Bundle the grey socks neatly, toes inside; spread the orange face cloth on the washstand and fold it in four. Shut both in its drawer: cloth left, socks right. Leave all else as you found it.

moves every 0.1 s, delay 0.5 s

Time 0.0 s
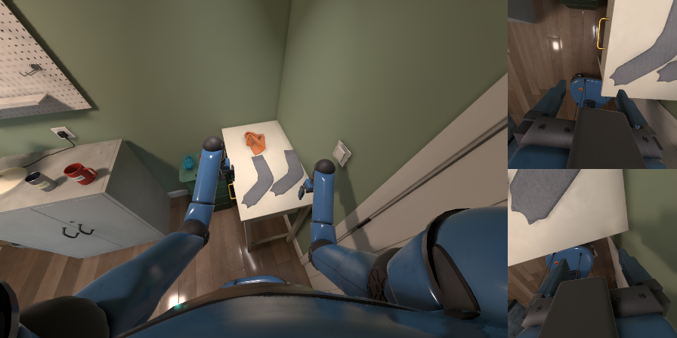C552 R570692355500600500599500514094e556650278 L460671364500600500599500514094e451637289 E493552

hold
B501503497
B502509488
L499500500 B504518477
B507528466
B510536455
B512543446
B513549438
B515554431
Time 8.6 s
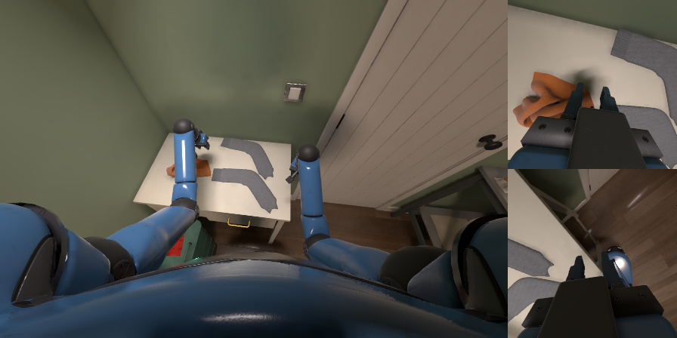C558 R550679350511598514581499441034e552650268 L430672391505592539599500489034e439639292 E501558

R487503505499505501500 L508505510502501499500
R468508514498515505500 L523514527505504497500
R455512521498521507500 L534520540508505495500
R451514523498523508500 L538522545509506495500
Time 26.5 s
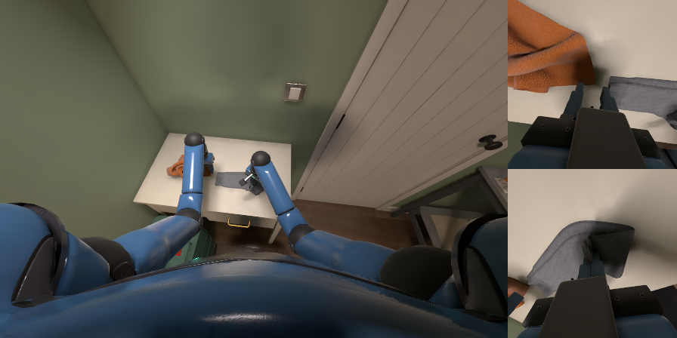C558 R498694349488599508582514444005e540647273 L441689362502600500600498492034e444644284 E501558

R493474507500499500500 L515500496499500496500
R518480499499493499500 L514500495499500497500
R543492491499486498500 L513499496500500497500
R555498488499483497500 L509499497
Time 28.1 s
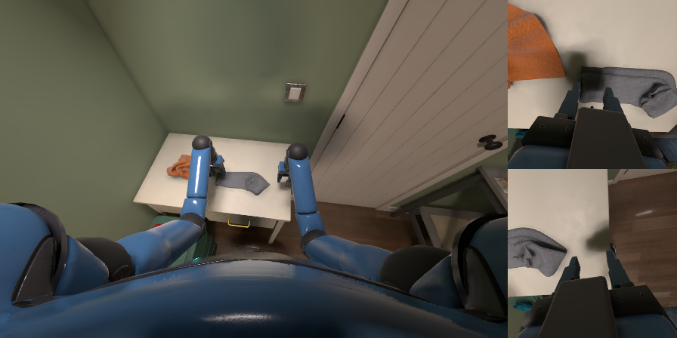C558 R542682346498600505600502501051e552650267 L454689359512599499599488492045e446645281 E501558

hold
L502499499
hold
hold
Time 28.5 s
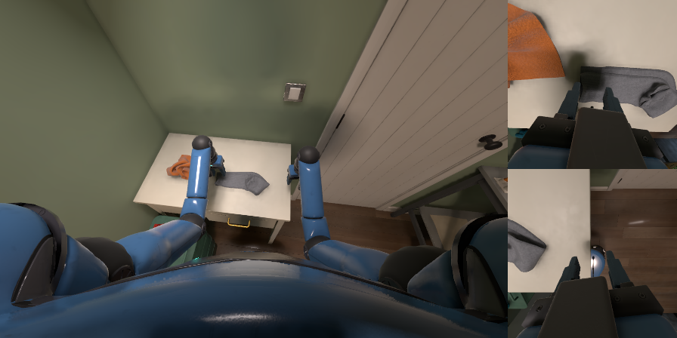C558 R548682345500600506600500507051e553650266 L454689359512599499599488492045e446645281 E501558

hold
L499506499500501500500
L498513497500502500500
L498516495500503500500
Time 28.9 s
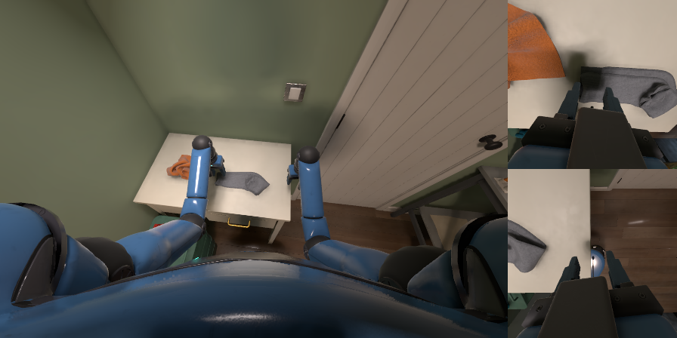C558 R548682345500600506600499507051e552650266 L454689359512599499599488492045e446645281 E501558

L498515495500503500500
L498515495500503500500
L498514496500503500500
L499508498
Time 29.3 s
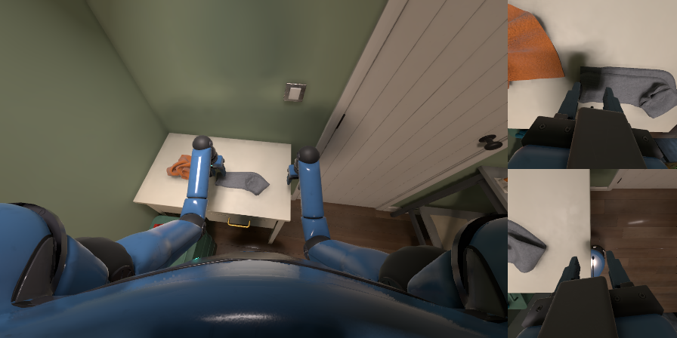C558 R548682345500600506600499507051e553650266 L454691359512599499599488491045e446646280 E501558

hold
hold
hold
L504504498500500499460
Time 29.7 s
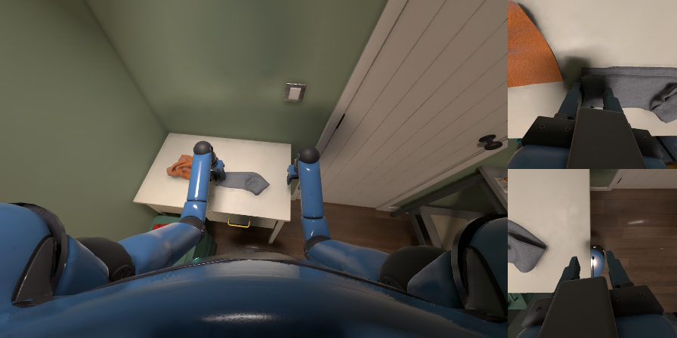C558 R548682345500600506600499507051e553650266 L453698357512599498598488486044e446647278 E501558

L509504497500500499460
L513504497499500499460
L514503497499500499490
L510503498500500499490
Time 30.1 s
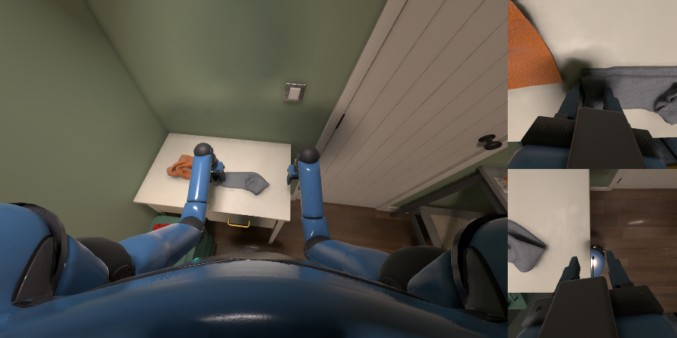C558 R548682345500600506600499507051e552650266 L453698357512599499598488486045e446647278 E501558

L503503499500500500495
L500503499500500500491
L499503499500500500490
L499503499499500499490
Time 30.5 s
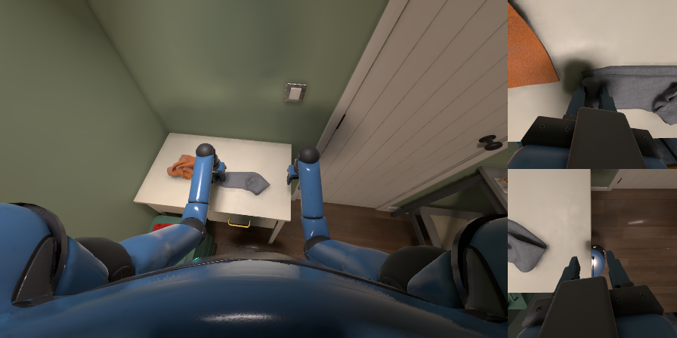C558 R548682345500600506600499507051e553650266 L457699356512599498598488486014e448647278 E501558

L499503500499500500492
L499503500500500500492
L500502499500500500492
hold
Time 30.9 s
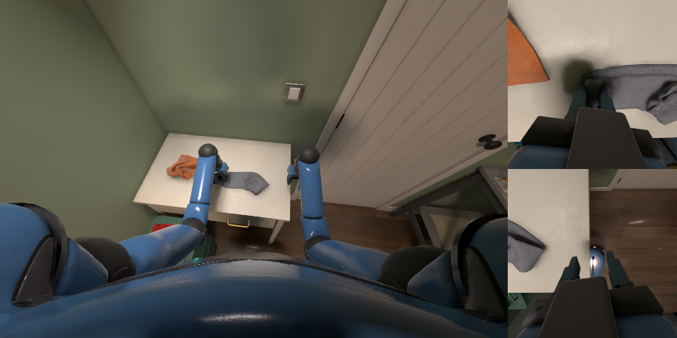C558 R547682345500600506600500507051e552650266 L457699356511599499598488486022e447647277 E501558

hold
hold
hold
L508488498
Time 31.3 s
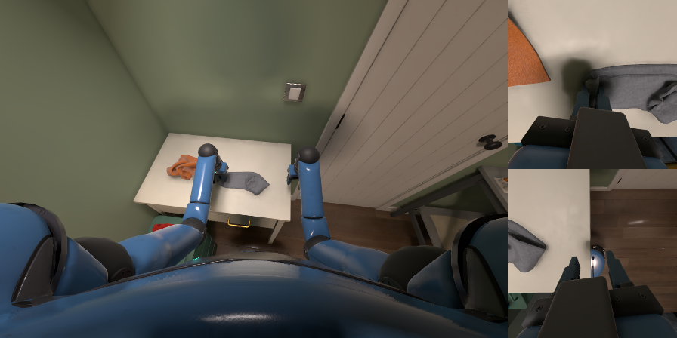C558 R548682345500600506600499507051e552650266 L458699356513599499598487486009e447647277 E501558

L516473497
L522467497500501501495
L525469496500503501500
L529474495502506501500
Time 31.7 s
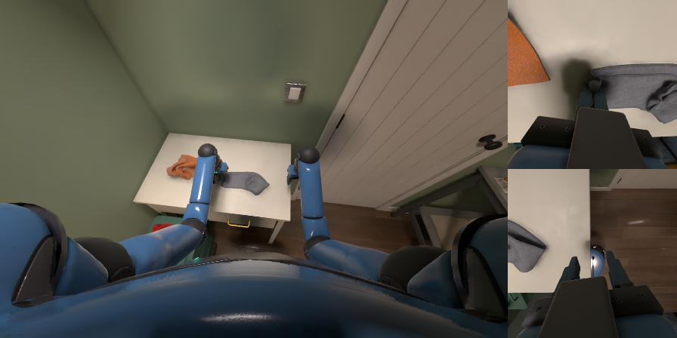C558 R548682345500600506600499507051e552650266 L458699356513599499598487486007e447647277 E501558

L532479495504509501500
L535485493505511501500
L535490492505512501500
L534498488502514502500
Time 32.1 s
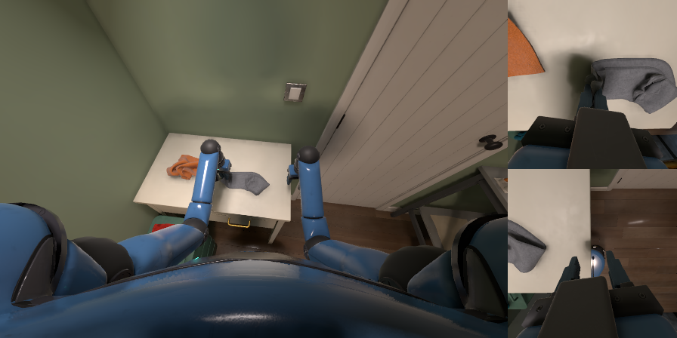C558 R548682345500600506600499507051e553650266 L465688355512599498598488485007e450646278 E501558

L533505485498515504500
L530513483496515503500
L528519481496515501500
L525525480495514497500
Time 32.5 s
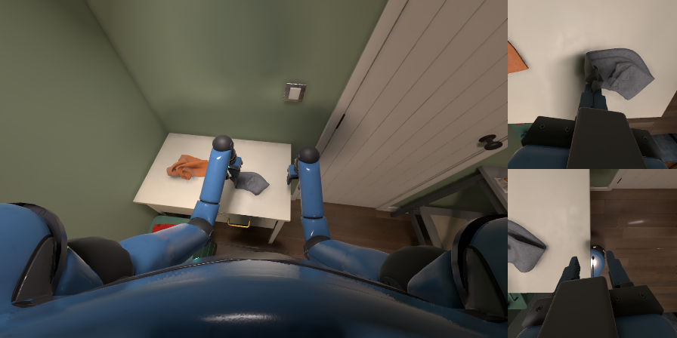C558 R548682345500600506600499507051e553650266 L480680352510599503595492470005e455647277 E501558

L522526482494512494500
L512516489496507495500
L504505496
hold
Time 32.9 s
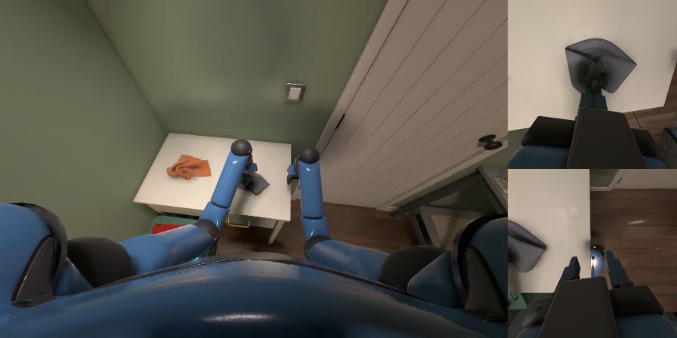C558 R548682345500600506600499507051e552650266 L495684344505600498585494448005e460646275 E501558

hold
hold
hold
L499500500
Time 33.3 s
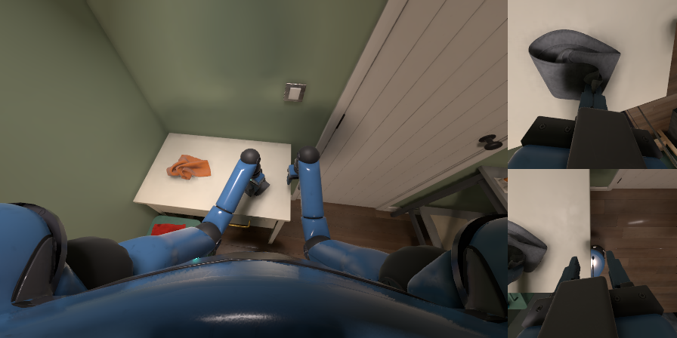C558 R548682345500600506600499507051e553650266 L501692340510599491578486439005e460647274 E501558

L499500501
hold
L500500500
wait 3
R500500500500500500491 L500500500500500499540
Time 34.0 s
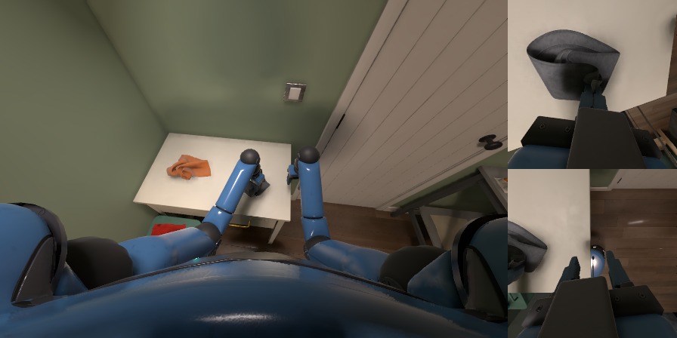C558 R548682345500600506600499507051e553650266 L501692340511599491578486439005e460647274 E501558

hold
hold
hold
hold
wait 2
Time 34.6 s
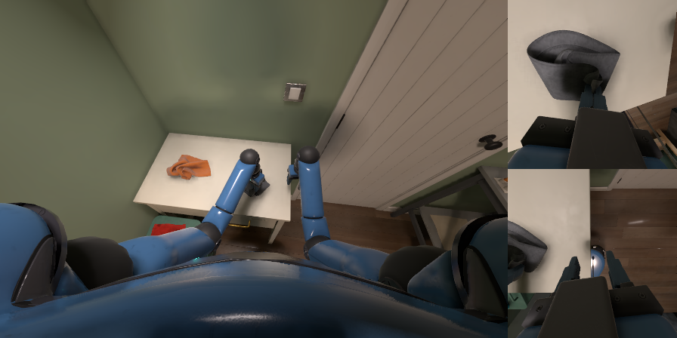C558 R548682345500600506600499507051e553650266 L501692340511599491578486439005e460647274 E501558

hold
L504499496
L512498489
L518496485501501500500
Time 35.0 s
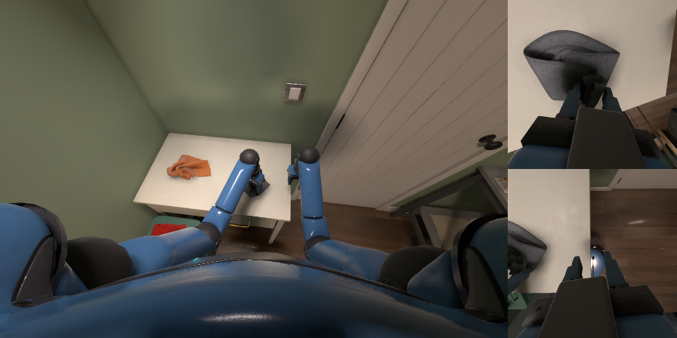C558 R548682345500600506600499507042e553650266 L501692340511599491578486439045e460647274 E501558

L519494484502501499500
R494500500500497500500 L516487486502500498500
R482500500500491500500 L512477489503500497500
R473500501499487500500 L497477499504503498500
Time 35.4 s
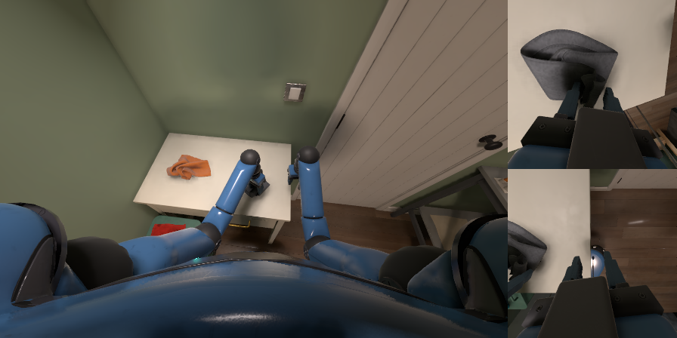C558 R548682345500600506600499507042e553650266 L504692338511599491578486439045e461647273 E501558

R470501501499486500500 L473486513505508500500
R470501501499486500500 L457494523506511502500
R471501501499486499500 L452496526506512503500
R471500501499486499500 L452496526506512504500
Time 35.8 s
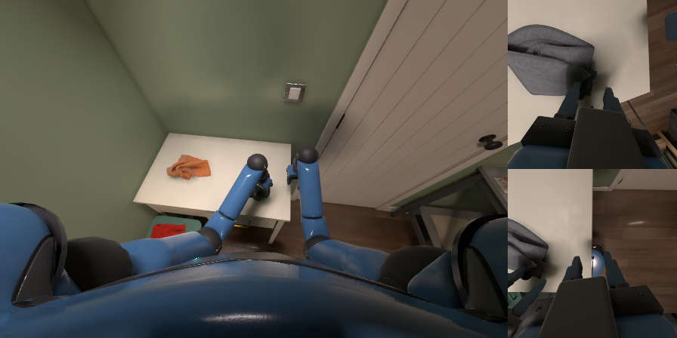C558 R542682345500600506599499516042e551650266 L510684332514599496577487438045e461648269 E501558

R472500500499485500500 L452496525506512506500
R472501500499486500500 L453496525506511507500
R472500501499486500500 L453496526504511508500
R472500501499486500500 L453496526501512509500
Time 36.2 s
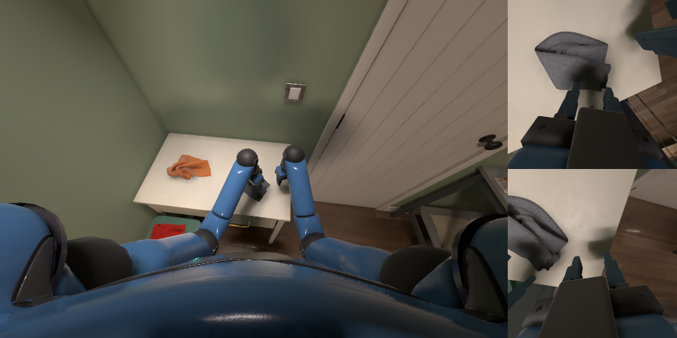C558 R531683345500600504594499534042e548649269 L495681340512599502568493427045e457649270 E501558

R471501501499486500500 L452496526499512509500
R471501501499486500500 L452496527498511508500
R472501500499486500500 L452495526497512508500
R475501501499487500500 L453495526496512508500
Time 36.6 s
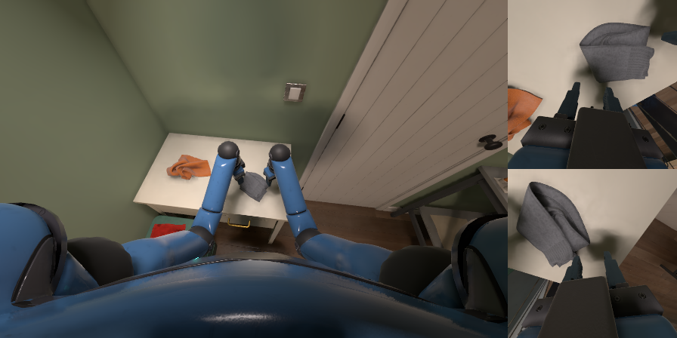C558 R519683346500600503584499554042e544648272 L474680351503600508554505416045e453648273 E501558

R479502500499490500500 L453496526495512507500
R485504500500493500500 L455497525495511506500
R492507500500496500500 L459498523495511504500
R496508500500498501500 L464500520496510503500
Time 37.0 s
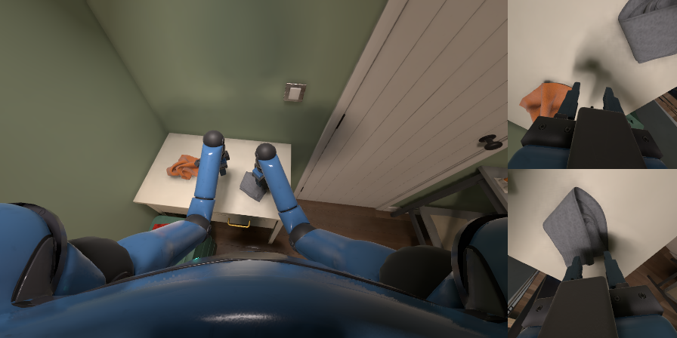C558 R506684345500600501571499571042e539646275 L453678362493600505537507407045e450644283 E501558

R499508500 L469502517497508503500
R500508500 L472504516499507503500
R500508500 L474505515500507503500
R500509499 L475506514501507502500
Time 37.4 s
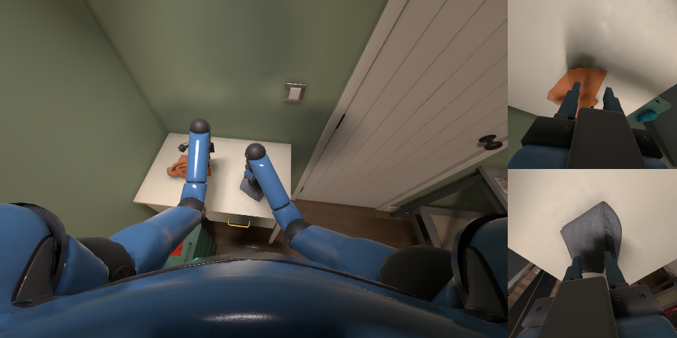C558 R499686346500600500562500578042e536645277 L433677372485599499520502402045e445638295 E501558

R500509499 L475507513501506502500
R500509500 L476506513501506502500
R501509500 L476506513501507502500
R501509500 L476506514501507502500
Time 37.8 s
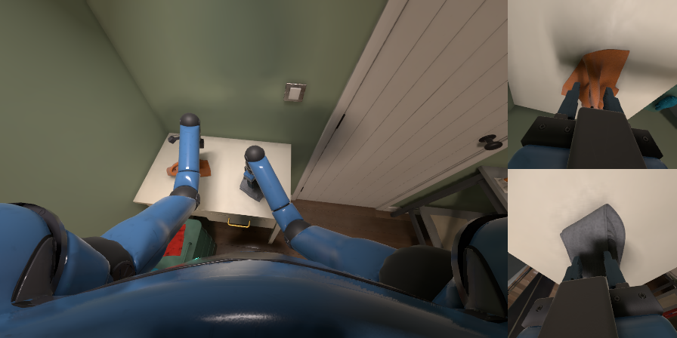C558 R499690346499600500562500579042e536645276 L419679380481598498507499400045e440632302 E501558

R500508499 L475506514501507502500
R507506496500507500500 L476506514501507502500
R519503490500521500500 L476506514500506503500
R528502485500530500500 L481504510500505502500
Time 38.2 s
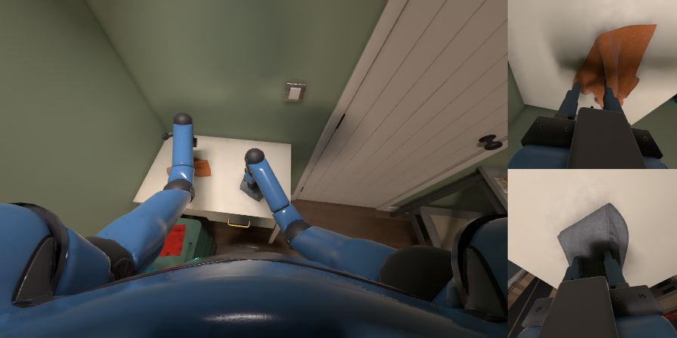C558 R499694346499600500562500579042e537645276 L408682386478598501497500400045e436628306 E501558

R532502483500533500500 L492501504
R532501482499534500500
R532501482499534500500 L501499500
R532501483500534499500
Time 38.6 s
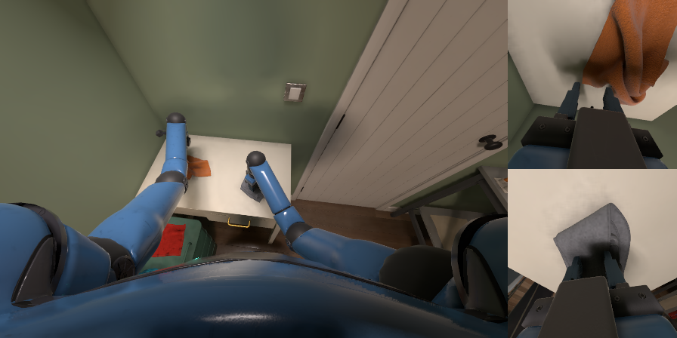C558 R504696343499600501576500565042e539647273 L398685392475597503487500401045e431622312 E501558

R532501483499534499500
R524501487499526500500
R512501493500513500500
hold
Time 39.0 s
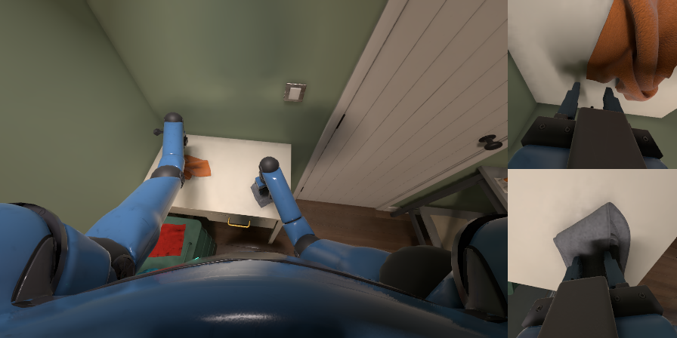C558 R516696337499600501597501526042e546650264 L396685392475597504486500401045e430620313 E501558

R501501500
hold
hold
hold
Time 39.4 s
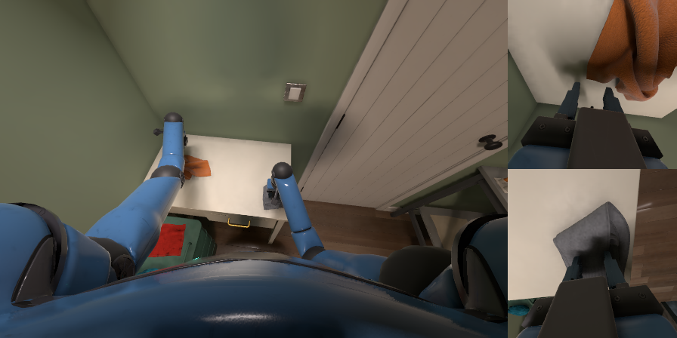C558 R526696332499600501599501489042e550652257 L396685392475597504486500401045e430620313 E501558

R500480500501500500490 L500499500500500500489
R496463501503499501490
R476471510505496501490
R453490518506493500500
R442498522507492500500
R441499523509491501500
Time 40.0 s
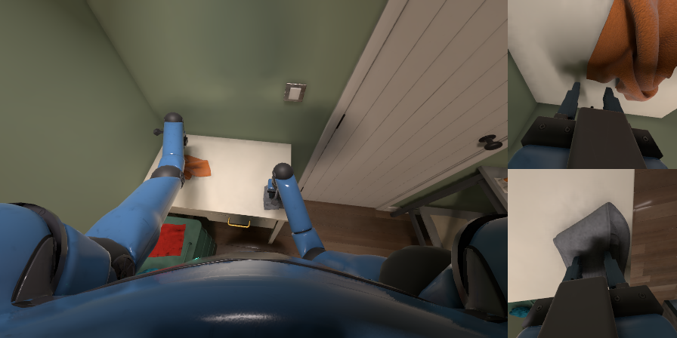C558 R526695332500600501599500489042e550652257 L396685392475597504486500401045e430620313 E501558

R441499522510491502500 L500500500500500501500
R441498522510492502500
R441498522510492502500
R442498522511491502500 L500499499
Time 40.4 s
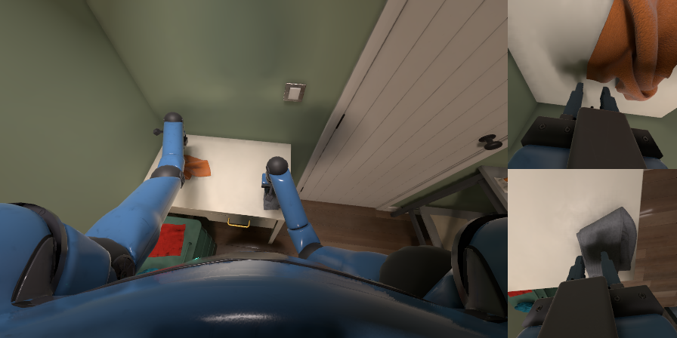C558 R512686337499600509600502497032e544650264 L396685393475597504486500401034e429620313 E501558

R441498522511491502500
R441498522510491502500
R440498522510491502500
R440498522511491502500
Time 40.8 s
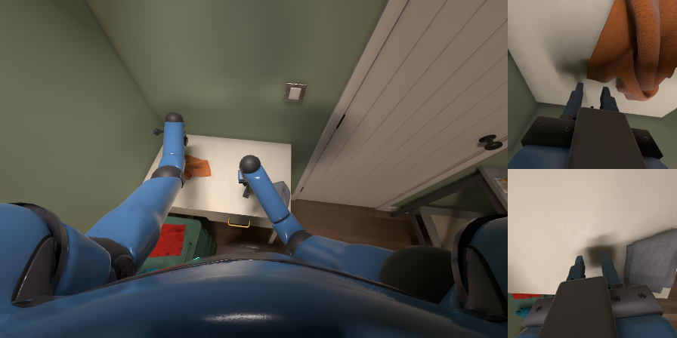C558 R486685346495597522600503509032e533646271 L396685392474596504486500401034e430620313 E501558

R441497522511491502500
R445497520510492501500
R466498512506495501500
R489499504
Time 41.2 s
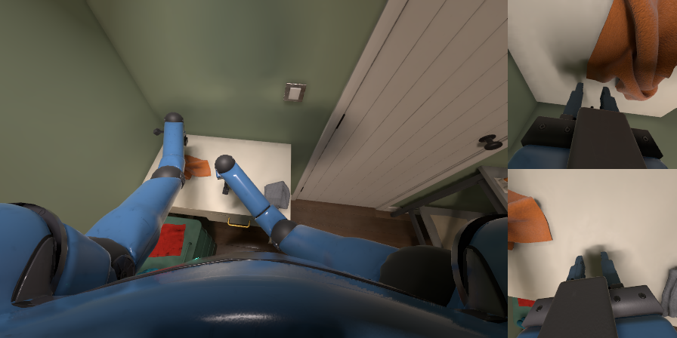C558 R457685357489592537597502525032e520639278 L396685392474597504486500401034e430621313 E501558

hold
hold
R501499500
L500499500
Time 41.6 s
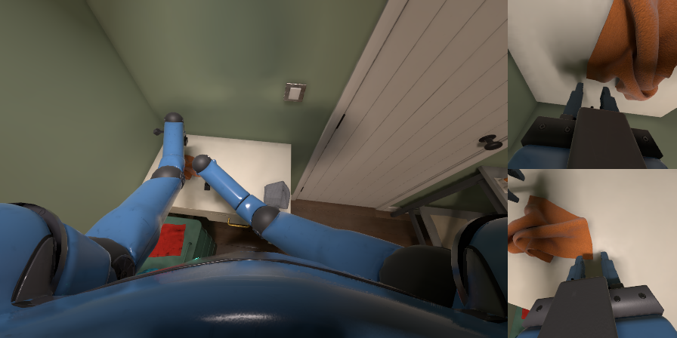C558 R436684364483587547594500535032e506627285 L396685392474597504486500401034e430621313 E501558

R499500500
R499500501
hold
hold
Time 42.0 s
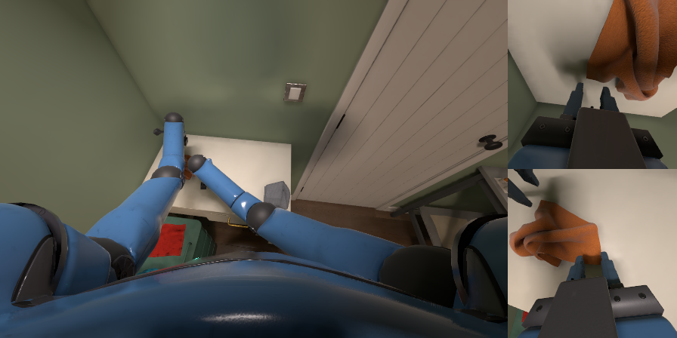C558 R435684365482587547594500535032e506628285 L396685392474597504486500401034e430621313 E501558

hold
R501506500 L501506499501499501500
R501513500 L501513500
R501515500 L500516500500500502500
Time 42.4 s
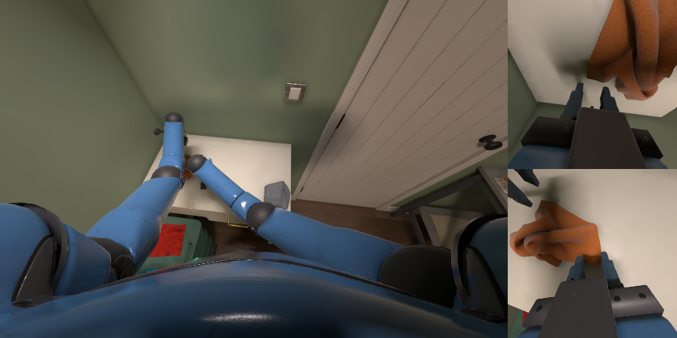C558 R435684365482587547594500535032e506627285 L396685392474597504486500401034e430620313 E501558

R500515500 L500514500
R500515500 L501514500500500502500
R501514500 L501514500
R501514500 L501514500501500501500
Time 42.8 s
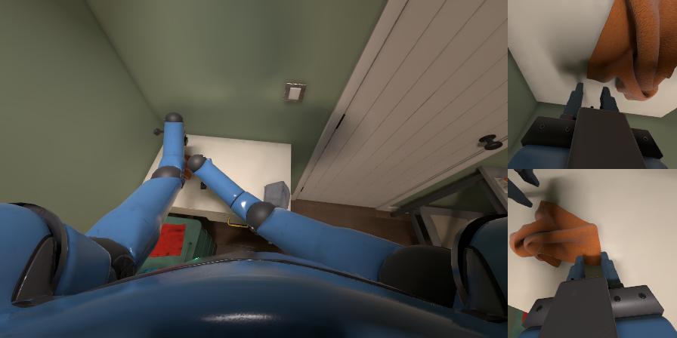C558 R436686365482587547594500535032e506627285 L396687392473596504487501401034e430621313 E501558

R501514500 L500513500501500502500
R501509500 L500508500
hold
hold
